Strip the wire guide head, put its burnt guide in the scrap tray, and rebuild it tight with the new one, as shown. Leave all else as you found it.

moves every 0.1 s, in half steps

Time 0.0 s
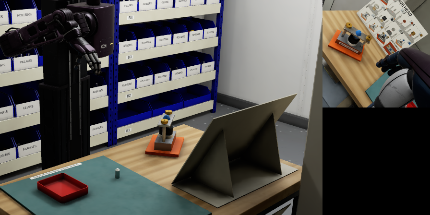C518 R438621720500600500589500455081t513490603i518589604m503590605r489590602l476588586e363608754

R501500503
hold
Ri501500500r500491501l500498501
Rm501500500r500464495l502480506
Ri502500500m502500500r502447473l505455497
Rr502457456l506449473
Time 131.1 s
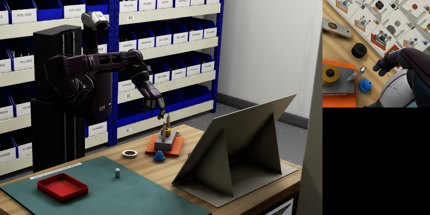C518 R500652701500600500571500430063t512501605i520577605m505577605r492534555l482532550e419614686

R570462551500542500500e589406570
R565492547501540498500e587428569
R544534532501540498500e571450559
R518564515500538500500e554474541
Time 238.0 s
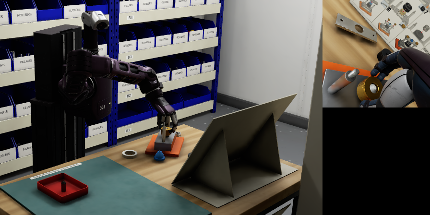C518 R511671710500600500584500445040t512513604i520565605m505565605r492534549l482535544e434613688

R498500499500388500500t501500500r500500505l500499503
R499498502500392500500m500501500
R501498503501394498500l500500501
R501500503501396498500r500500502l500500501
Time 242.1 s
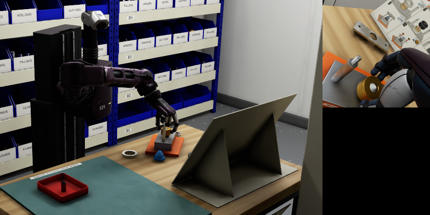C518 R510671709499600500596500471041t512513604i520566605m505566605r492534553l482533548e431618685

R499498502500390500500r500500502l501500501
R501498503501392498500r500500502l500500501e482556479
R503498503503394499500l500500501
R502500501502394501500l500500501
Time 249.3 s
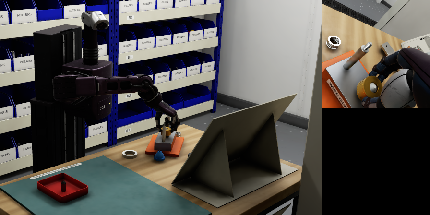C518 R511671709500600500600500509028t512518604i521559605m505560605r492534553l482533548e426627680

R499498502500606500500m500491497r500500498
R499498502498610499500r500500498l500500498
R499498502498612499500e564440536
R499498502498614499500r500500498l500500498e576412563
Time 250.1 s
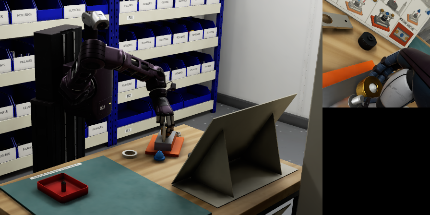C518 R510671709501600501539500408029t512517604i520559605m505559605r492534549l482534544e445603699

hold
R499498502t501514497i499492498m500493498e502492507
R499498502497496501500t500506499i499496499m500497499e499490508
R499498504497486501500t500499500i500501500m500501500e490496499
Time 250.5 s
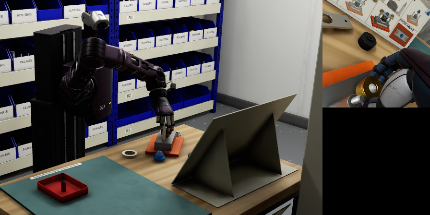C518 R510671709500600500541499409030t513517604i520559605m505559605r492535548l482534543e445601700

R499498502500470500500t500498500i500503500m500503500
R499498502502438501500t500496500i500504500m500504500
R501500504500406500500t499496500i500504500m500504500e429568428
R501500504500388500500i500504500r500500501l500500501e422610411
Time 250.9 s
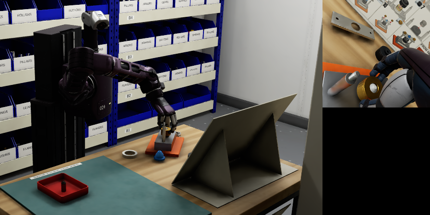C518 R511671710500600500580500440038t513513604i521564606m505564605r492535548l482534543e437608692

R498500499500386500500t500499500m500502500l500499503
R498498499500388500500t500501500r500499505
R501498504501390498500l500499505e465562472
R501498504501394498500i499500500
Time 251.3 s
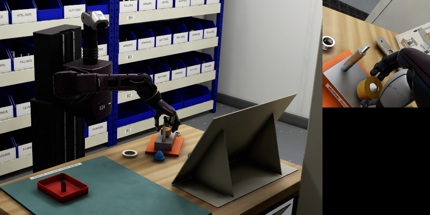C518 R510671709499600499599501515040t513513604i521565605m505565605r492534553l482533548e426625681

R502500501501394498500r500500502
R502500501500394500500r500500502
R501500503500392500500l501500501
R501498504503418499500r500500502
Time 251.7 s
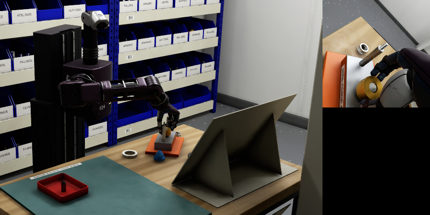C518 R511671709500600500562500578040t513513604i520565605m505565605r492534555l482533550e432632680

R501498504503460499500
hold
hold
R499500502498502499500t500502500i500497500m500498500
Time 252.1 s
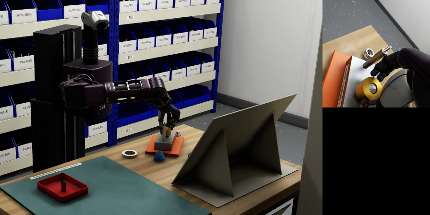C518 R510671709500600500555499584039t513513604i520565605m505565605r492534556l482533550e435633680

R499500502t500505500i500495500m500495500
R499500502500504500500i500495500
R499498502500506500500t500505500i500495500m500495500
R499498502500514500500t500499500i500495500m500495500
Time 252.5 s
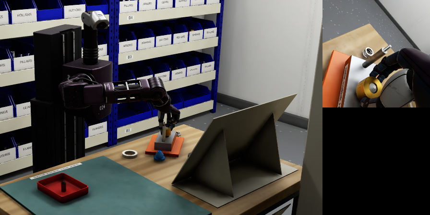C518 R510671709501600500558500582032t513516605i520560606m505561606r492534556l482533550e434633680

R499500502500528500500t500502500i500498500m500499500e479490499
R499500502499562502500t501510498i500496499m500497498r500500498l500500499
R498500499499594502500t502517496i499494498m500494497l500500498
R499498502500606500500t502518496i499492498m500493498r500500497
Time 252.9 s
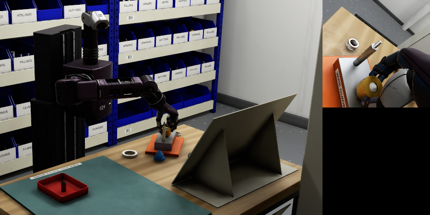C518 R510671709499600500590501544029t512518604i520560606m505560605r492534554l482533549e428630680

R499498502501606498500t502515497i498491498m500492498l501500498
R499498502501604498500r500500498l501500498
R499498502500608500500r500500498
R501498503500610500500r500500498l500500498
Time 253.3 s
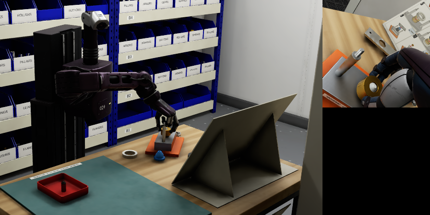C518 R510671709500600501596500471029t512519604i520560606m505560605r492533551l483533546e427624682

R501498503498614499500e568440537
R499500502498616499500r500500498l500500498e578412564
R499500502499612502500e581392592
R497498501499582502500e559418581
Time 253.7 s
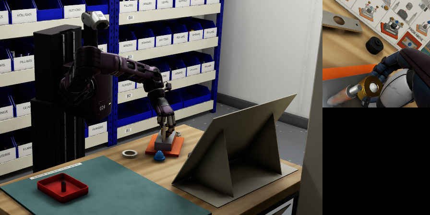C518 R511671709500600500547500412029t512518604i520560606m505560605r492533549l483533544e442607694

R498498499498540499500t503515497r499501498l500501499
R498498499
Rt503512497i499493498m500495498
Rt501511498i499494499m500497499r500501499
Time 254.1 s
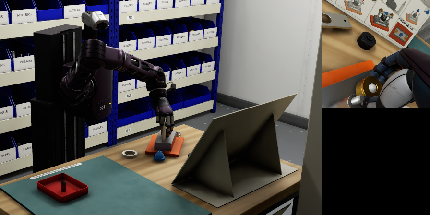C518 R510671709501600500538500408029t514517605i520559605m505559605r491534548l482534544e445603700

Rt500505499i500497499m500499499
R499498502500498500500t499500500i500501500m500501500r500500501e497490508
R499498502500488500500t500498500i500503500m500502500r500499501e491490503
R499498504500476500500t500496500i500505500m500504500
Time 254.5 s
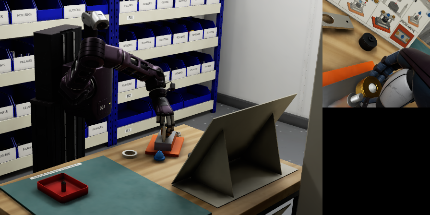C518 R510671709501600500544500410033t514515605i520562605m505561605r492534548l482534544e445601700

R499500502499448502500t500495500i500506500m500506500r500500502l500500501
R501500504500414500500t499497500i500503500r500499502l500499503e435558434
R501500504500392500500t499500500r500500505l500499502e422602411
R499500502500388500500l500499504e427614421
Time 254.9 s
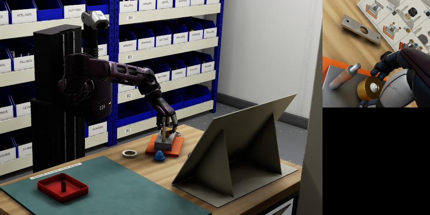C518 R510671709500600500588500452041t513512605i520566605m505566605r492533552l482533546e434612688

R500498500500388500500r500500502
R501498503501390498500r500500502l500500503
R501498503501392498500
R499500502500396500500
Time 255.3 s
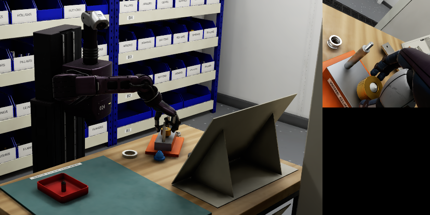C518 R510671709500600499596500528040t513513605i520566605m505566605r492533555l482533549e426627681

R501498503502394501500r500500501
R501498503502390501500
R501498503503408499500
R501500504501448498500
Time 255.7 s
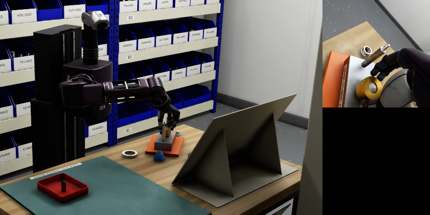C518 R511671709500600500557500582040t513513605i520566605m505566605r492533555l482533550e433633680

hold
R499498504500498500500
R499498502
hold
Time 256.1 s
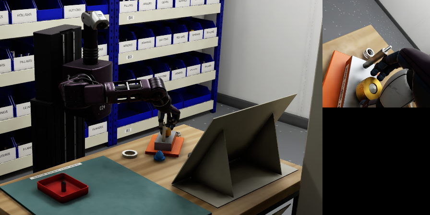C518 R510671709500600500555499584040t513513605i520566605m505566605r492533555l482533550e435633680

R499500502t500505500i500495500m500495500
hold
R499500502498502499500t500505500i500495500m500495500
R499500502498504499500t500500499i500494500m500495500
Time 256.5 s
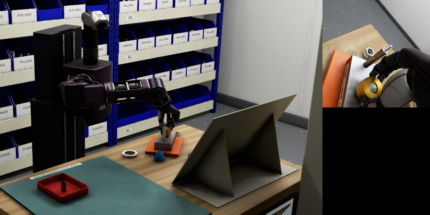C518 R510671709501600500556500583032t513516605i520561606m505561605r492533555l482533550e435633680

R499498502500510500500t500499500i500494500m500495500
R499498502500518500500t500504499i500499499m500499499
R500500500500540500500t501512499i499497499m500498499r500501499l501500499e471488499
R498500499500576500500t502518496i499494498m500495498r500500497l501500498
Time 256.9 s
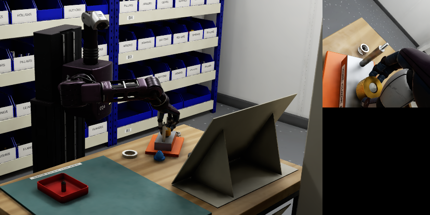C518 R510671709500600500572500569030t512518604i521560605m505560605r492534555l482533549e432632680

R499498502500600500500t502517496i498492498m500493498
R501500503500606500500t502516496i498490498m500492498l501500498
R501498503500606500500m500491497r500500498l500500498
R499498502501606498500r500500498
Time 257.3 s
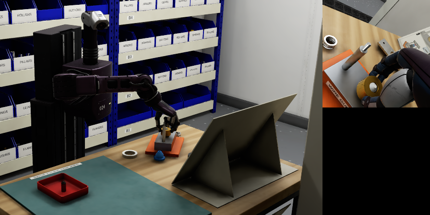C518 R510671709500600500600500501029t512519604i520560605m505560605r492533552l483533546e426626681

R499500502501608498500r500500498l500500498
R499500502500612500500
R501500503500614500500i498489497r500500498l500501498e573432546
R501500503500612500500e580404575
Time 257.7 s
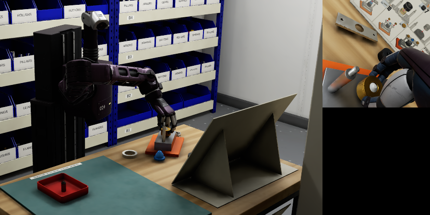C518 R510672709501600501571500430028t512518604i520559605m505560605r492533550l482533544e436616687

R499498502500604500500e577396593
R498498499497566501500i499490498m500493498r500501499l500501499
hold
hold
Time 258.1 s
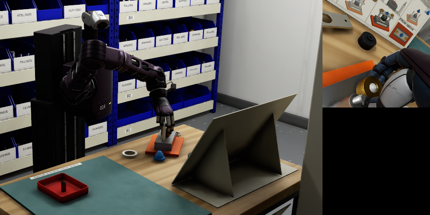C518 R510672709500600500539500408028t513518604i521559605m505559605r492534548l482534543e446603699

R497498501500502500500t503517496i498491498r499501499l500501499
R499498502
hold
Rt501512498i498493499m500495499e498494506
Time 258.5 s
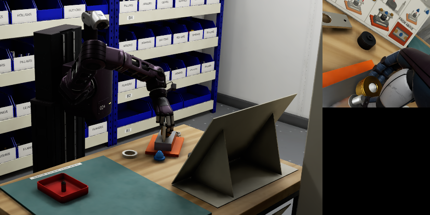C518 R510672709501600500538500408029t513518604i521559605m505559605r491535548l482535543e446603699

R499498502500498500500t500504500i500498500m500499500
R499498502500494500500t500499500i500501500m500501500e494490506
R499500502500484500500t500497500i500503500m500503500
R499500502500468500500t500496500i500505500m500505500
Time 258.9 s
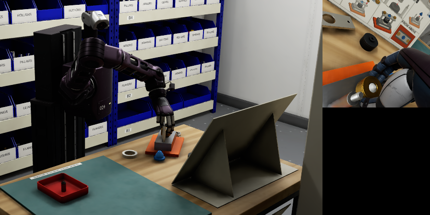C518 R510672709500600500546500411034t513515605i521562606m505561605r491535548l482535543e445601700

R499500502500434500500
R501500504500404500500i500504500m500503500r500500502l500499501e429576423
R501498504500388500500r500500503l500498504e422614411
R500500500500388500500t499500500r500499503l500499503
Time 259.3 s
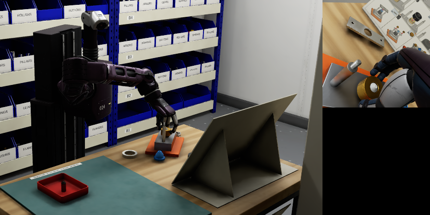C518 R510672709500600500591501459040t513513605i521566606m505565605r491535550l481534545e433615687

R500500500500388500500i499500500r500499505l501499505
R501498504501390498500
R501498503501392498500r500500504l501499503
R500498500501394498500
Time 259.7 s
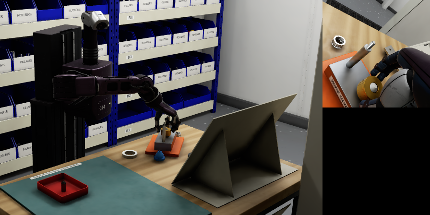C518 R510672709500600499594500535040t513513605i520566606m505565605r491534555l482533549e426627681

R499498502500392500500l500500501
R501498504500392500500
R503498505503422499500
R501500504503466499500
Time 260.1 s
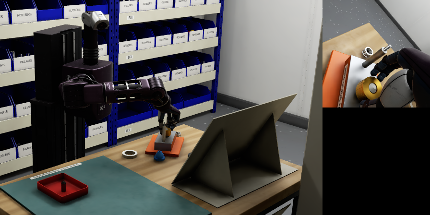C518 R511671709501600500556499583040t512513605i520566606m505565605r491534555l482533550e434633680

hold
hold
hold
hold
Rt500506500i500494500m500495500
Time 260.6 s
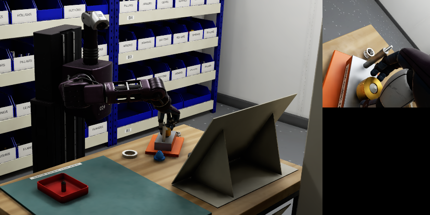C518 R510671709501600500555499583040t512513605i520566606m505565605r491534555l482533550e434633680

hold
R499498502500502500500i500493500m500495500
R499498502500506500500t500500499i500493500m500495500
R499500502498514499500t500501500i500497500m500499500
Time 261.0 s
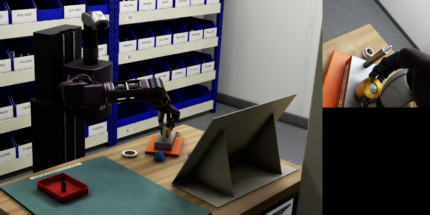C518 R510671710501600500557499582031t512515605i520559606m505560606r491534555l482533550e434633680

R499500502500530500500t501512497i499494498m500496498r500500499l500500499
R500500500499562502500t502523495i499490497m500492497r500500497l500500498
R500500500499594502500l501500498e451474501
R500498500500604500500i498489497m500491497l501501498
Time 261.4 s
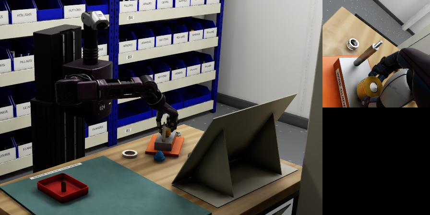C518 R510672709500600500590501544028t512519604i521559606m505560605r491534553l482533548e428631680

R499498502501606498500t503523493i497487496m500489496r500500498l501501498
R500500500501604498500t504526491i497485495m500487495r500500498
R500498500500606500500r500500498l500500498e525472513
R500498500500610500500r500500498l500500498e549458523
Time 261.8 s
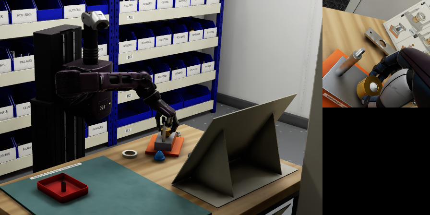C518 R510672709500600500596500471028t513519604i521559605m505560605r492534551l482534546e427624682

R501498503500614500500t502525492r500500498e568440537
R499498502500614500500e576412563
R499500502500612500500r500501498l500501498e582394590
R498498499498584499500e559416581
